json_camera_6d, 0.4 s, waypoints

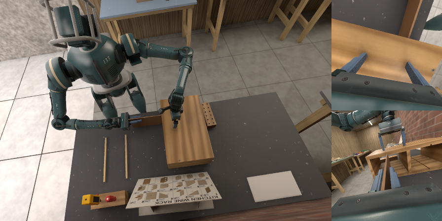R -169 56 1114, 99 -16 -3, 13 86 -49, 18. L 47 45 1049, -5 49 87, -12 -87 49, 110. Base. Camera 1105, -8 -48 -87
{"right": {"position": [-0.169, 0.056, 1.114], "rotation": [-0.100, -0.476, -0.874, 0.127, 0.865, -0.486], "gripper": 0.018}, "left": {"position": [0.047, 0.045, 1.049], "rotation": [-0.991, 0.080, -0.107, -0.122, -0.866, 0.485], "gripper": 0.110}, "base": [0.000, 0.000, 0.000]}

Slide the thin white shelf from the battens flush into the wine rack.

{"right": {"position": [-0.104, 0.047, 1.113], "rotation": [-0.077, -0.474, -0.877, 0.128, 0.868, -0.480], "gripper": 0.018}, "left": {"position": [0.048, 0.049, 1.058], "rotation": [-0.991, 0.078, -0.110, -0.122, -0.866, 0.485], "gripper": 0.110}, "base": [0.000, 0.000, 0.000]}
